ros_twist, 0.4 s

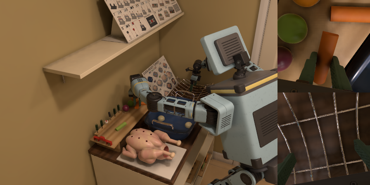R 657 -170 88, 12 7 -99, 50 -86 0, 110. L 642 387 133, 1 -1 -100, -72 -70 0, 26. Base. Camera -703 1115 1097, 76 -42 -49, -52 -85 -7

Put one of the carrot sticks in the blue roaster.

right_twist: {linear: {x: 0.000, y: 0.000, z: 0.000}, angular: {x: 0.00, y: 0.00, z: 0.00}}
right_gripper: {position: 0.110}
left_twist: {linear: {x: -0.031, y: -0.013, z: 0.015}, angular: {x: 0.00, y: -0.02, z: -0.04}}
left_gripper: {position: 0.024}
cmd_vel: {linear: {x: 0.000, y: 0.000}, angular: {z: 0.000}}
